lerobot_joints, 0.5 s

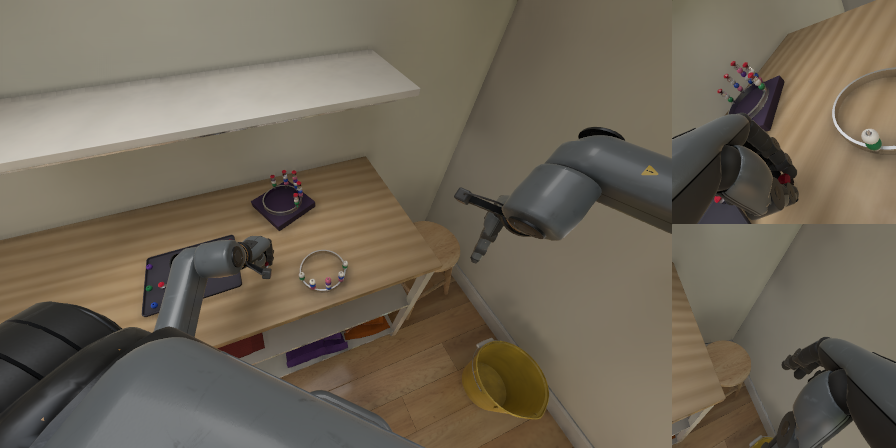R joints 70 71 -65 118 -125 81 -98, 520 -144 1073, 0 0 -100, 96 -28 0, 96, tips 17 -13 122, 29 106 123, 6 107 125, -18 107 121. L joints -26 4 22 118 -157 61 164, 395 351 849, -1 1 -100, -98 -19 1, 6, tips 16 -35 124, 24 -57 126, 6 -57 124, -13 -41 58. Torso joints 751. Camera 121 28 1500, 58 23 -78, 36 -93 0
{"right_j1.pos": 69.9, "right_j2.pos": 70.5, "right_j3.pos": -65.4, "right_j4.pos": 118.4, "right_j5.pos": -125.2, "right_j6.pos": 81.2, "right_j7.pos": -97.6, "right_grip.pos": 100, "right_thumb_x.pos": 16.9, "right_thumb_y.pos": -12.7, "right_thumb_z.pos": 121.9, "right_index_x.pos": 29.1, "right_index_y.pos": 106.0, "right_index_z.pos": 123.5, "right_middle_x.pos": 5.6, "right_middle_y.pos": 107.0, "right_middle_z.pos": 124.6, "right_ring_x.pos": -18.0, "right_ring_y.pos": 106.8, "right_ring_z.pos": 121.1, "left_j1.pos": -26.2, "left_j2.pos": 4.2, "left_j3.pos": 22.5, "left_j4.pos": 118.1, "left_j5.pos": -156.7, "left_j6.pos": 60.9, "left_j7.pos": 164.2, "left_grip.pos": 6, "left_thumb_x.pos": 15.7, "left_thumb_y.pos": -35.0, "left_thumb_z.pos": 123.8, "left_index_x.pos": 24.4, "left_index_y.pos": -57.1, "left_index_z.pos": 125.7, "left_middle_x.pos": 5.6, "left_middle_y.pos": -57.1, "left_middle_z.pos": 124.5, "left_ring_x.pos": -13.4, "left_ring_y.pos": -41.3, "left_ring_z.pos": 57.6, "t1.pos": 751.3}

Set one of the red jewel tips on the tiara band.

{"right_j1.pos": 69.9, "right_j2.pos": 70.4, "right_j3.pos": -65.4, "right_j4.pos": 118.5, "right_j5.pos": -125.3, "right_j6.pos": 81.2, "right_j7.pos": -97.5, "right_grip.pos": 100, "right_thumb_x.pos": 16.8, "right_thumb_y.pos": -12.7, "right_thumb_z.pos": 121.9, "right_index_x.pos": 29.1, "right_index_y.pos": 105.9, "right_index_z.pos": 123.5, "right_middle_x.pos": 5.6, "right_middle_y.pos": 107.0, "right_middle_z.pos": 124.6, "right_ring_x.pos": -18.0, "right_ring_y.pos": 106.8, "right_ring_z.pos": 121.1, "left_j1.pos": -25.4, "left_j2.pos": 1.8, "left_j3.pos": 10.3, "left_j4.pos": 123.0, "left_j5.pos": -164.7, "left_j6.pos": 63.7, "left_j7.pos": 166.3, "left_grip.pos": 0, "left_thumb_x.pos": 18.0, "left_thumb_y.pos": -49.9, "left_thumb_z.pos": 118.7, "left_index_x.pos": 23.4, "left_index_y.pos": -47.0, "left_index_z.pos": 122.6, "left_middle_x.pos": 5.6, "left_middle_y.pos": -51.1, "left_middle_z.pos": 121.4, "left_ring_x.pos": -13.4, "left_ring_y.pos": -42.5, "left_ring_z.pos": 56.4, "t1.pos": 751.7}
